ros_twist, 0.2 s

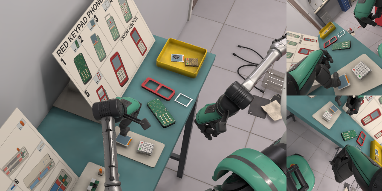R 314 49 11, -25 -13 -96, 86 44 -28, 0, tips 21 44 80, 17 48 125, 6 44 74, -10 40 66, -22 38 60. L 478 237 44, 0 0 -100, -46 89 0, 21, tips 17 -22 107, 17 -73 107, 6 -43 74, -10 -41 66, -22 -39 59. Base. Camera -148 690 1164, 49 -39 -78, -60 -80 2

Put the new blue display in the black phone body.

right_twist: {linear: {x: 0.000, y: 0.000, z: 0.000}, angular: {x: 0.00, y: 0.00, z: 0.00}}
right_gripper: {position: 0.000}
right_thumb: {thumb_x: 0.000, thumb_y: 0.000, thumb_z: 0.000}
right_index: {index_x: 0.000, index_y: 0.000, index_z: 0.000}
right_middle: {middle_x: 0.000, middle_y: 0.000, middle_z: 0.000}
right_ring: {ring_x: 0.000, ring_y: 0.000, ring_z: 0.000}
right_little: {little_x: 0.000, little_y: 0.000, little_z: 0.000}
left_twist: {linear: {x: -0.033, y: 0.097, z: -0.043}, angular: {x: -0.02, y: 0.02, z: -0.03}}
left_gripper: {position: 0.021}
left_thumb: {thumb_x: 0.000, thumb_y: 0.000, thumb_z: 0.000}
left_index: {index_x: 0.000, index_y: 0.000, index_z: 0.000}
left_middle: {middle_x: 0.000, middle_y: 0.000, middle_z: 0.000}
left_ring: {ring_x: 0.000, ring_y: 0.000, ring_z: 0.000}
left_little: {little_x: 0.000, little_y: 0.000, little_z: 0.000}
cmd_vel: {linear: {x: 0.000, y: 0.000}, angular: {z: 0.00}}
